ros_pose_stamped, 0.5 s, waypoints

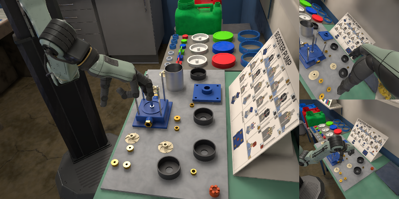R 594 124 1092, 0 0 -100, 35 94 0, 115, tips 19 -13 147, 30 125 149, 8 126 150, -13 48 87. Base. Camera 1186 -53 1548, -73 31 -61, 48 87 -13
pose: {position: {x: 0.5936, y: 0.1240, z: 1.0924}, orientation: {x: 0.177, y: 0.984, z: -0.001, w: 0.002}}
gripper: {position: 0.1152}
thumb: {thumb_x: 0.0195, thumb_y: -0.0130, thumb_z: 0.1475}
index: {index_x: 0.0304, index_y: 0.1249, index_z: 0.1492}
middle: {middle_x: 0.0075, middle_y: 0.1257, middle_z: 0.1499}
ring: {ring_x: -0.0134, ring_y: 0.0482, ring_z: 0.0874}
base: {forward: 0.0000, left: 0.0000, turn_left: 0.000}

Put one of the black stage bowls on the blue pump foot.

pose: {position: {x: 0.6027, y: 0.1287, z: 1.0764}, orientation: {x: 0.210, y: 0.978, z: 0.001, w: 0.000}}
gripper: {position: 0.1046}
thumb: {thumb_x: 0.0195, thumb_y: -0.0043, thumb_z: 0.1486}
index: {index_x: 0.0304, index_y: 0.1175, index_z: 0.1499}
middle: {middle_x: 0.0080, middle_y: 0.1169, middle_z: 0.1499}
ring: {ring_x: -0.0135, ring_y: 0.0483, ring_z: 0.0806}
base: {forward: 0.0001, left: 0.0000, turn_left: 0.000}
